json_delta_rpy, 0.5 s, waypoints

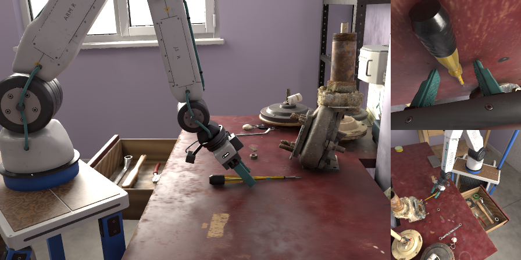R 668 -292 778, 50 -33 -80, 55 83 0, 56. Camera 13 -929 1207, 58 75 -31, 78 -62 -4

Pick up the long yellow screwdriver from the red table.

{"arm": {"position": {"x": 0.0, "y": -0.1, "z": 0.0}, "grip": 0.00}}
